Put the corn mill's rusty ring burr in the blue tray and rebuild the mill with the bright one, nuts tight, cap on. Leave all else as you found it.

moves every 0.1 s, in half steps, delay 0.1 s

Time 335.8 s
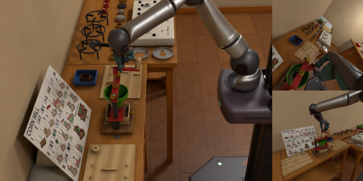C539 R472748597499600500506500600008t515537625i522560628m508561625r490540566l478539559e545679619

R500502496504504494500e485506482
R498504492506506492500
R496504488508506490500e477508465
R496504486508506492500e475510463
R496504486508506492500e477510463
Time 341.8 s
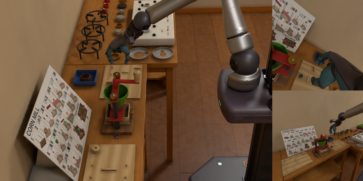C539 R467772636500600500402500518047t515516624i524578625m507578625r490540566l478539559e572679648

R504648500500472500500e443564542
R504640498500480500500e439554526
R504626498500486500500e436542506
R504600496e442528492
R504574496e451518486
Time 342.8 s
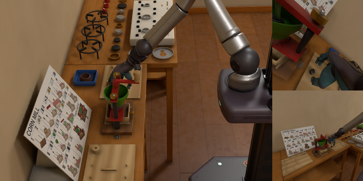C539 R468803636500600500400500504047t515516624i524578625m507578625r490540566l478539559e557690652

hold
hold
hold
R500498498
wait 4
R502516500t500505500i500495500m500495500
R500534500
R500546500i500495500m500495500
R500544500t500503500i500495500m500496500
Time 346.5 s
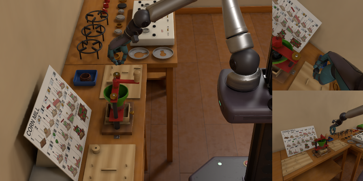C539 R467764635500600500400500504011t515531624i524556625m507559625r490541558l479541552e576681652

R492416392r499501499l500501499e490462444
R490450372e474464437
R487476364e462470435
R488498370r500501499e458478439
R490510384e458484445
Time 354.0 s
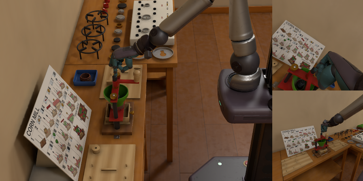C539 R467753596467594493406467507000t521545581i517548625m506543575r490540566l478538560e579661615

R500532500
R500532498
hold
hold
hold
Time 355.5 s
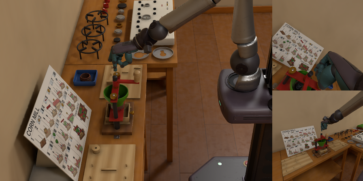C539 R467746596467594493406468507000t521545581i517548624m506543575r490540566l478538560e584659603

R506472510500500498500
R506474510
R506474510
R506476512500500498500
R509476516502498496500
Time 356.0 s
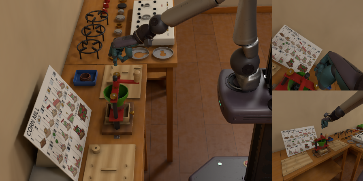C539 R468741597468594493405468506000t521545581i517548625m506543575r490540566l478538560e588658596

R523474543504494490500
R541470577505490484500
R556474604507488478500
R562480620509486474500
R564486624509484472500
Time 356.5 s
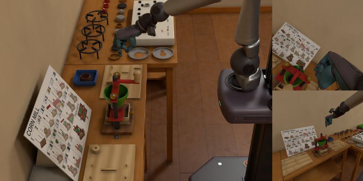C539 R475736611478597495402478500000t521545581i517548625m506543575r490540566l478538560e592658597

R564490624509484470500
R560492614507484472500
R553494600507486476500
R545494579505488480500
R534496559506492486500
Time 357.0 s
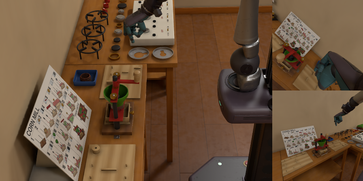C539 R486735630495600498401494490000t521545581i517548625m506543575r490540566l478538560e590658597

R521496535
R513498520502498496500
hold
hold
hold
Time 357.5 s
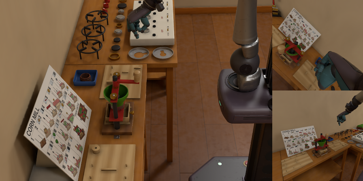C539 R489734636500600500401500487000t521545581i517548625m506543575r490540566l478538560e588658598

hold
Rt499500508i499509503m500500504r500500501
Rt498491529i499528505m499502520r500498513l501499505
Rt495467542i501541503m498522541r499507537l500501526
Rt495450533i503546497m498555544r497544553l497525546
Rt497457515i505532495m499553528r498561541l493560537
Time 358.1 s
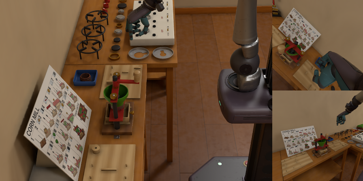C539 R489734636500600500401500487027t518526618i517582629m505554608r489541594l479536578e588658598

Rt499474500i503516496m500539508r499551516l494562514
Rt499488497m500517499r500524500l498537497
Rm500508499r500513498l501513495
Rl501505497
Rt500499500l500503498
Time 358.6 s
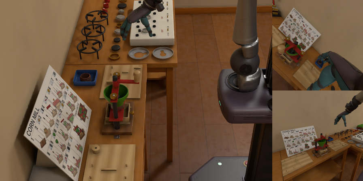C539 R489734636500600500401500487096t515488623i521606624m504606625r488604622l472601604e588658598

hold
hold
hold
hold
hold
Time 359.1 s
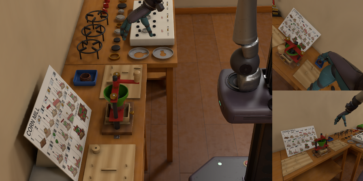C539 R489734636500600500401500487096t515488623i521606624m504606625r488606622l473601604e588658598

hold
hold
hold
hold
hold
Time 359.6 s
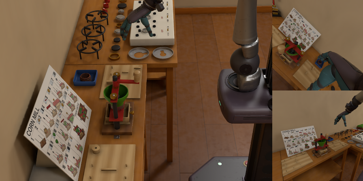C539 R489734636500600500401500487096t515488623i521606624m504606625r488606622l473601604e588658598

done
